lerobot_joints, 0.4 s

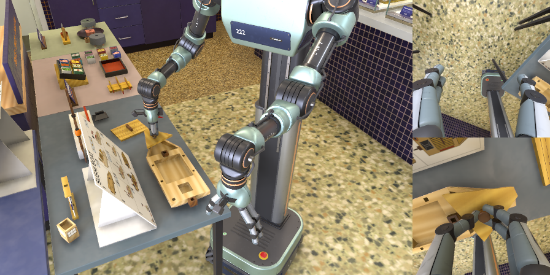R joints -20 30 104 26 -84 141, 308 -388 123, -3 -5 -100, -69 -72 6, 1, tips 0 -9 144, 12 10 146, -12 8 145. L joints 51 0 48 0 -99 90, 657 237 302, 0 0 -100, 0 -100 0, 126, tips 0 75 145, 12 -74 147, -12 -74 147. Torso joints 928. Base. Camera 1178 551 1024, -64 -48 -59, -59 81 -2
{"right_j1.pos": -19.9, "right_j2.pos": 30.1, "right_j3.pos": 103.9, "right_j4.pos": 25.6, "right_j5.pos": -84.2, "right_j6.pos": 141.1, "right_grip.pos": 1, "right_thumb_x.pos": 0.0, "right_thumb_y.pos": -8.8, "right_thumb_z.pos": 144.1, "right_index_x.pos": 11.5, "right_index_y.pos": 10.4, "right_index_z.pos": 145.8, "right_middle_x.pos": -11.5, "right_middle_y.pos": 8.3, "right_middle_z.pos": 145.3, "left_j1.pos": 50.9, "left_j2.pos": -0.1, "left_j3.pos": 48.0, "left_j4.pos": -0.1, "left_j5.pos": -98.9, "left_j6.pos": 90.0, "left_grip.pos": 100, "left_thumb_x.pos": 0.0, "left_thumb_y.pos": 75.1, "left_thumb_z.pos": 145.4, "left_index_x.pos": 11.5, "left_index_y.pos": -74.1, "left_index_z.pos": 146.5, "left_middle_x.pos": -11.5, "left_middle_y.pos": -74.1, "left_middle_z.pos": 146.5, "t1.pos": 927.9, "forward.pos": 0.0, "left.pos": 0.0, "turn_left.pos": 0.0}

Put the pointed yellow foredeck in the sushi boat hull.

{"right_j1.pos": -18.9, "right_j2.pos": 23.8, "right_j3.pos": 101.7, "right_j4.pos": 20.3, "right_j5.pos": -84.1, "right_j6.pos": 153.4, "right_grip.pos": 0, "right_thumb_x.pos": 0.0, "right_thumb_y.pos": 11.2, "right_thumb_z.pos": 133.1, "right_index_x.pos": 11.5, "right_index_y.pos": -9.4, "right_index_z.pos": 136.0, "right_middle_x.pos": -11.5, "right_middle_y.pos": -5.9, "right_middle_z.pos": 138.3, "left_j1.pos": 50.9, "left_j2.pos": -0.1, "left_j3.pos": 48.1, "left_j4.pos": -0.1, "left_j5.pos": -98.9, "left_j6.pos": 90.0, "left_grip.pos": 100, "left_thumb_x.pos": 0.0, "left_thumb_y.pos": 75.2, "left_thumb_z.pos": 145.4, "left_index_x.pos": 11.5, "left_index_y.pos": -74.1, "left_index_z.pos": 146.5, "left_middle_x.pos": -11.5, "left_middle_y.pos": -74.1, "left_middle_z.pos": 146.5, "t1.pos": 928.0, "forward.pos": 0.0, "left.pos": 0.0, "turn_left.pos": 0.0}
